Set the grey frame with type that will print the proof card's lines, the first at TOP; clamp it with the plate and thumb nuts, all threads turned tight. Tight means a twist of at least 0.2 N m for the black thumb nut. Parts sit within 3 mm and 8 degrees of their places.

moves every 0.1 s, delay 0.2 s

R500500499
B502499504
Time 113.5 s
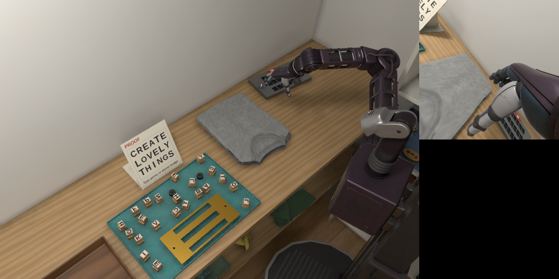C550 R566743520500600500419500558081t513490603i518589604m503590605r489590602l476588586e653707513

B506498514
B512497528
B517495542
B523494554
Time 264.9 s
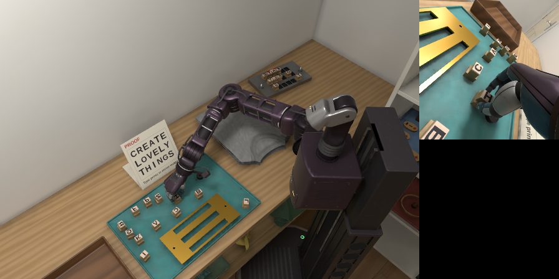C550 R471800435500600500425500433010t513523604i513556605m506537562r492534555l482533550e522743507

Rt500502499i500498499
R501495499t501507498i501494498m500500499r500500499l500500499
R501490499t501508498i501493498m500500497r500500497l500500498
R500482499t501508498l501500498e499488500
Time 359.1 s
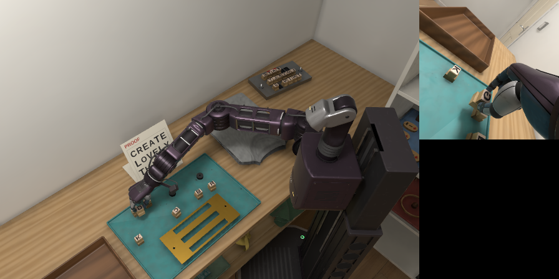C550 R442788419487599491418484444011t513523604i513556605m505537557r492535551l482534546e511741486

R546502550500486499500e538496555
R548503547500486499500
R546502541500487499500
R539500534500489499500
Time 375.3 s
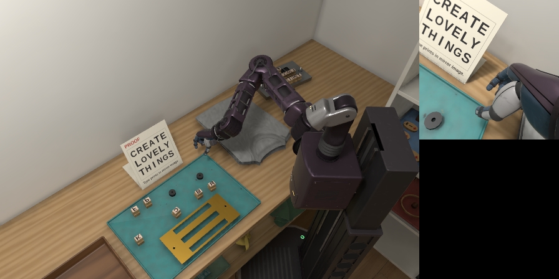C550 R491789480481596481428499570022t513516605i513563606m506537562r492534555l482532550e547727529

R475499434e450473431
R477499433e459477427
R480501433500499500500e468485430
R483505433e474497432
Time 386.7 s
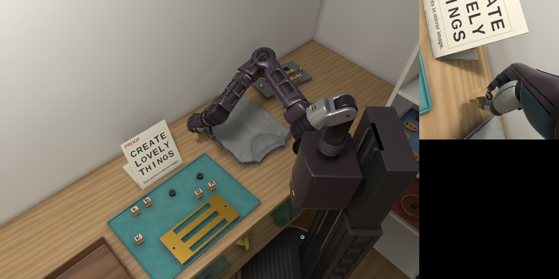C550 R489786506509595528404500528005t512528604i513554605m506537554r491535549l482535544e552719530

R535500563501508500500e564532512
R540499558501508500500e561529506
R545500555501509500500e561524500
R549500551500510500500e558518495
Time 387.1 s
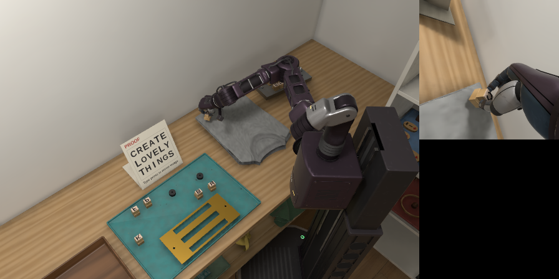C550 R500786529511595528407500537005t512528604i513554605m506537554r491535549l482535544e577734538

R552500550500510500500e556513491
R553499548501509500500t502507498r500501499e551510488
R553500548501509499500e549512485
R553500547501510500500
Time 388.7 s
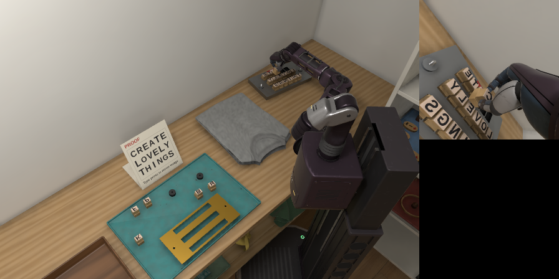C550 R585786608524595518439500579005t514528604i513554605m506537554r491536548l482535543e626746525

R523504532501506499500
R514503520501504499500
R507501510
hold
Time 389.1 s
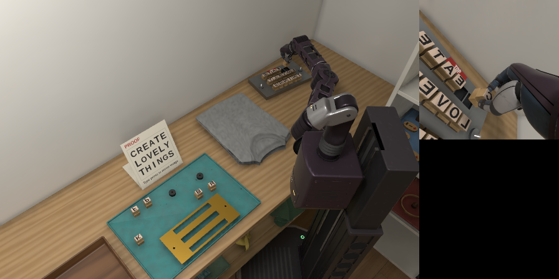C550 R598789623525595515447501585005t514528604i513554605m506537554r491536548l482535543e614745532

hold
R498499499t500507498i501492498
hold
hold
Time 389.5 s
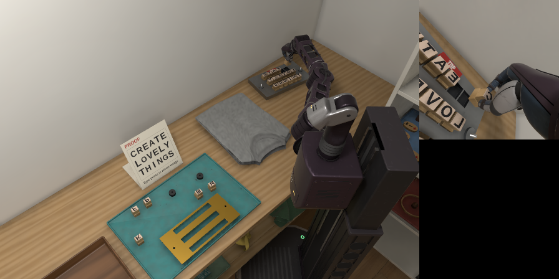C550 R599789625526595516448500585005t514528604i513554605m506537554r491536548l482535543e610744533

R499502497502499500500
R499507495
R499513495502498500500
R498515497
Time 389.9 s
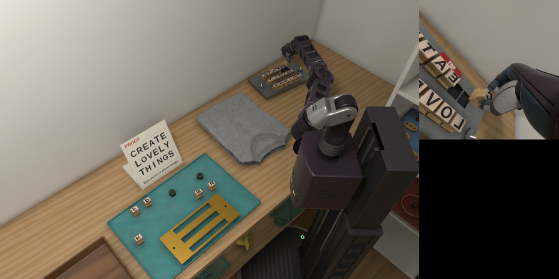C550 R599790625526595517447499585005t513528604i513554605m506537554r491536548l482535543e610745533

R498515498501499500500
R498513498
R499510497
R499507498
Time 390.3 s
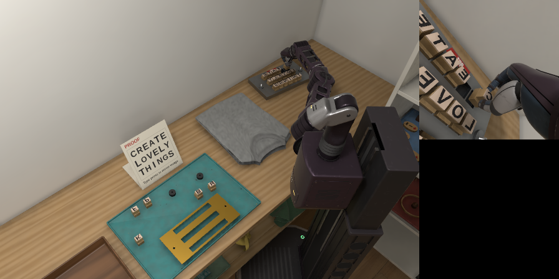C550 R599796625526595519446498584005t513528604i513554605m506537554r491536548l482535543e612748532

R499504498
R499503498
hold
hold
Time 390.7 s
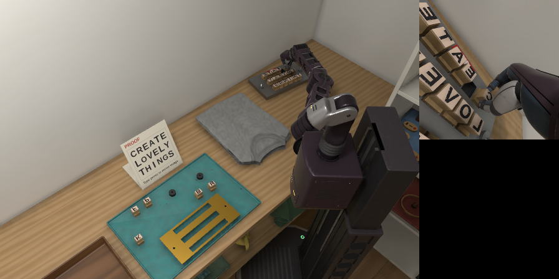C550 R599798625526595519446498584005t513528604i513554605m506537554r491536548l482535543e611750532

hold
R499499499t500504499i500496499
R499498499t500499500i500499500
R499494498t500498500i500502500
R499490498t500496500i500504500
R499484498t500488500i500511500m500500502r500500501l500500501
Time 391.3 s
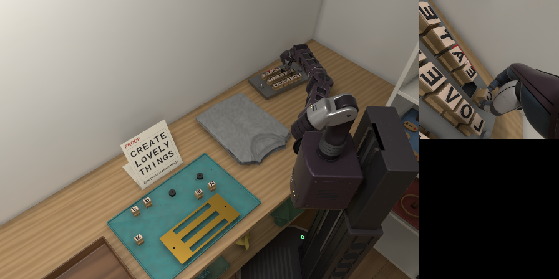C550 R599799625526595519446498584006t513527605i513554605m506537554r491536548l482535543e611750532

R498479497t500488500i500511500m500500505r500498503l500498502
R496479494500499500500i500506500l500499502
R493483488500497500500m499500505r500498503l501498503
R486490479499494501500r500499503l501498503
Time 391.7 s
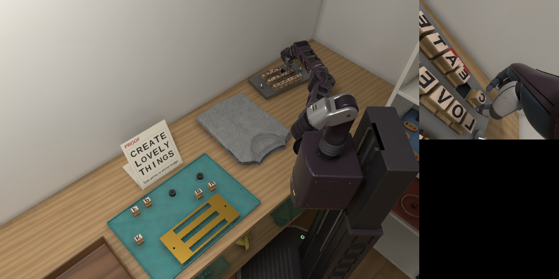C550 R599793625526595519446498584020t513517605i513563605m506537556r491535549l482534544e612747532

R478496469498491501500m500500503r500500502l501499504
R467500458498487502500r500500502
R458501450498485503500m500500501r500500502l500501502
R451501448497483503500
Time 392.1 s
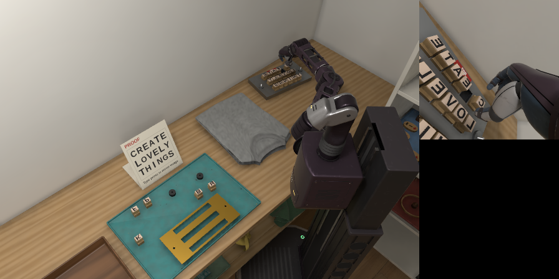C550 R594789618524595520440498580025t513513605i513565605m505537561r492533553l482532548e620747528

R447501449496482503500
R445501451496482502500r500501501e501505498
R445501451496482502500e496504502
R445500451496482502500e493503504
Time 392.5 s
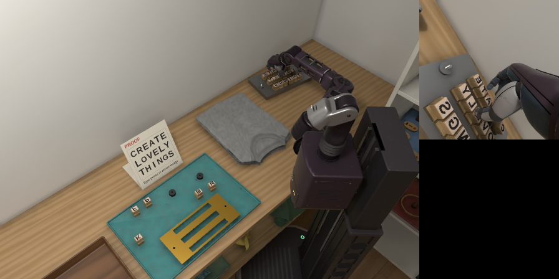C550 R579789602518596522427498568025t513513605i513565605m505537562r492533555l482533550e628748523

R445500452496482502500e489501507
R445499452495482502500e484500510
R445500452495482502500e480500512
R446500451496482501500
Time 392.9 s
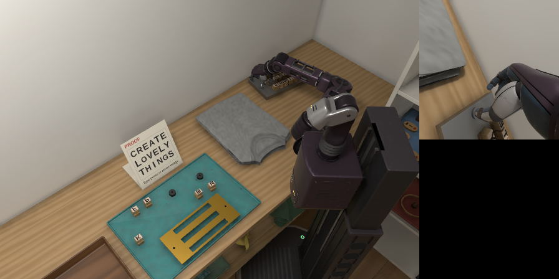C550 R556789582510597521411499546025t513513605i513565605m505537562r492534556l482533550e627749524

R447500450496482501500
R448499449496482501500
R450499448496482501500e467492515
R453499445496482500500e468494513
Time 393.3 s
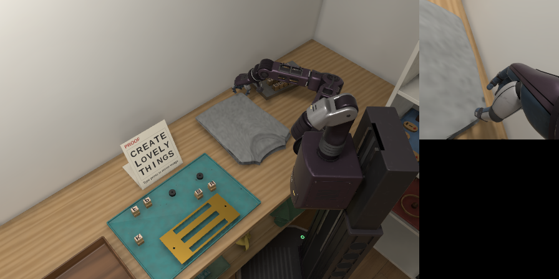C550 R535790564504598517403499524025t513513605i513565605m505537562r492534556l482533550e619748529

R458499443496482500500
R464499439496483500500
R470500436496483500500
R475499433496484500500
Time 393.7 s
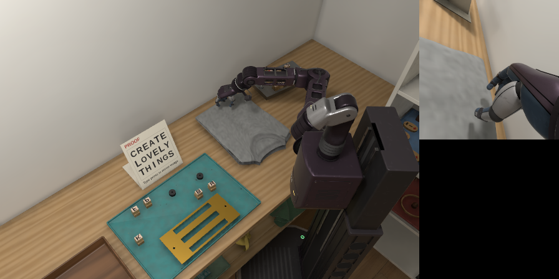C550 R516789543500599513400500501025t513513605i513565605m505537562r492534556l482533550e606745535

R480499432496485499500
R484500430497485499500
R487500429497486499500
R491500429497486499500
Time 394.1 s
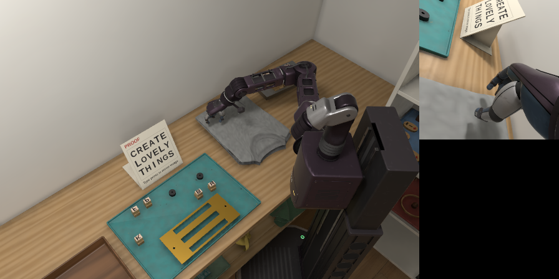C550 R506789518498600508402500479025t513513605i513565605m505537562r492534556l482533550e593739538

R494499428497487499500
R497499429497488499500e451486492
R499499428498489499500e445484488
R502500428498490499500e442484483
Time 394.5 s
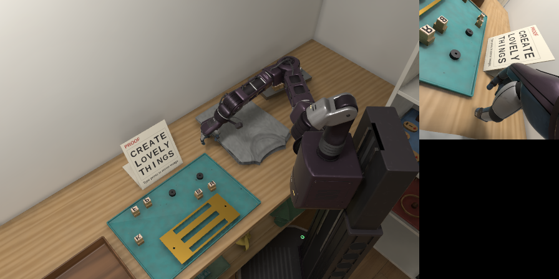C550 R501790491499600504408501461025t513513605i513565605m505537562r492534556l482533550e576734538

R505502431498492500500e442490476
R507508440498494500500
R506513454499496500500
R505514470499497500500
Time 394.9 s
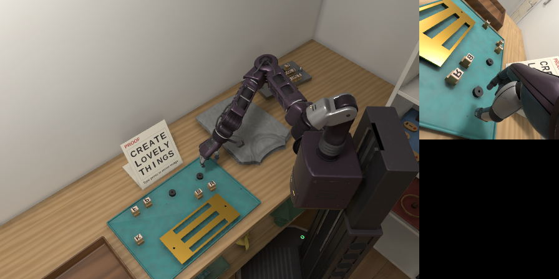C550 R501790463500600502414501449025t513513605i513565605m505537562r492534556l482533550e553728532

R503511482499498500500
R502506492
hold
hold
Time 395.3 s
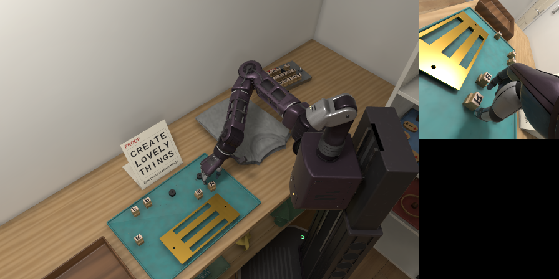C550 R503795450500600501416500446025t513513605i513565605m505537562r492534556l482533550e540731525

R500506500t500505500i500495500
R500512500
R501515500t500505500
R501511499t500505500i500496500
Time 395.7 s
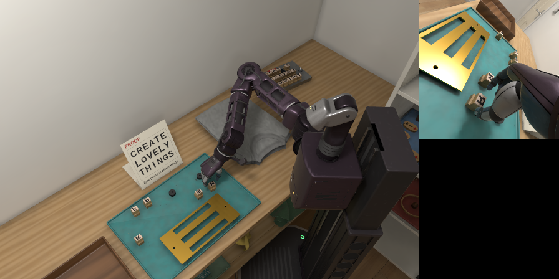C550 R503796449500600500416500445024t513514605i513564605m505537562r492534556l482533550e540731524

R501506499t500504500i500496500
R500502499t500504500i500496500
Rt500505500i500495500
Rt500505500i500495500
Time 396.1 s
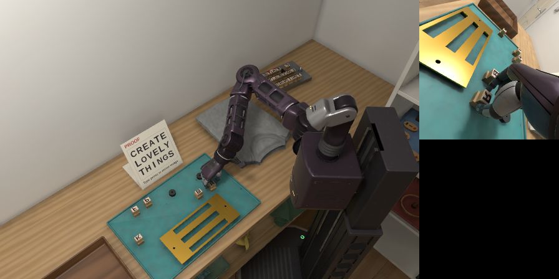C550 R503800449500600500416500445014t513520605i513558605m505537562r492534556l482533550e539734524

Rt500501500i500499500
R501499499t500505498i500495498m500500499r500500499l500500499
R500496499m500500497r500500497l500500498
R500490499t500507498i500493498
R500483499i501494499m500500497l501500498
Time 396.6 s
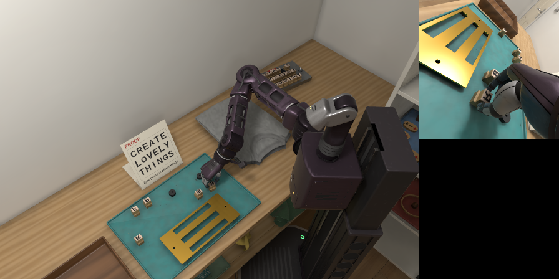C550 R503800449500600500416500445012t513522605i513556605m505537562r492534555l482533550e539734524

R501478499m500500497r500500498l501500498
R501477499e504485502
R499479498e502483501
R494484495500498500500e498486498
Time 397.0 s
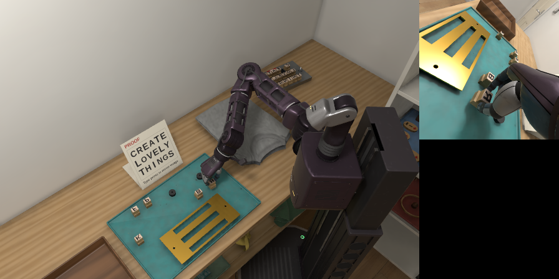C550 R503795449500600500416500445011t513523604i513555605m505537558r492534552l482533547e540731525

R487490488500494500500m500500499r500501499l500501499
R475497477500488500500
R464501466500482500500
R458503458500479500500
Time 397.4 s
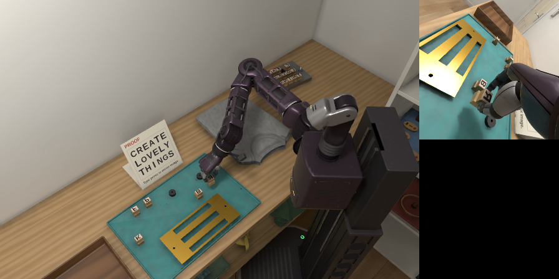C550 R501788448500600500418500443011t512523604i513556605m505537557r492534551l483533546e539726523

R460503456500480500500
R470502464499485501500
R482502476499490501500e483495475
R493507489e491500486
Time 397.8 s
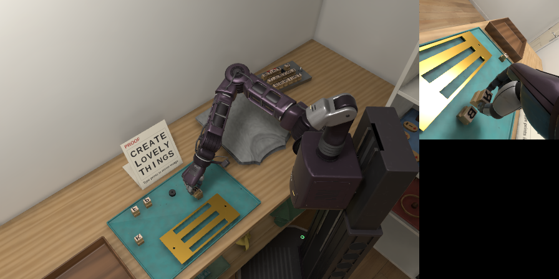C550 R486789434501600501435501424011t512523604i513556605m505537556r492535551l482534546e525723510

R498514496500498501500e495507494
R500518498
R500519499
R501516499
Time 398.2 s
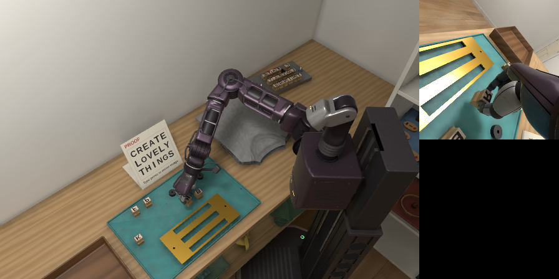C550 R481792428500600500442500419011t512523604i513556605m505537556r492535551l482534546e520723503

R501512499
R501508499
R501506499
hold
